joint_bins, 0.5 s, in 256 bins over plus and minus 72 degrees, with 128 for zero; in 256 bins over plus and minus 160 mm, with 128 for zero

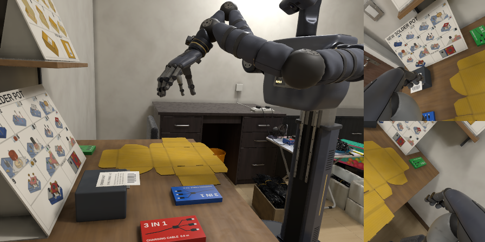R joints 0 143 -37 127 -16 2 145, 426 -448 1002, -1 0 -100, 100 0 -1, 96, tips 15 -12 123, 21 106 124, 4 106 125, -13 107 122, -28 104 102. L joints 83 7 -67 88 45 -100 68, 611 -52 1057, -1 0 -100, -100 0 1, 96, tips 15 12 123, 21 -106 124, 4 -106 125, -13 -107 122, -28 -104 102. Torso joints 681. Base. Camera 965 616 1133, -48 -85 -22, -88 48 5

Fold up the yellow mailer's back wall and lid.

120 126 133 122 129 130 129 255 128 128 128 128 128 128 128 128 128 128 128 128 128 128 128 128 125 127 119 128 132 124 255 128 128 128 128 128 128 128 128 128 128 128 128 128 128 128 128 127 128 105
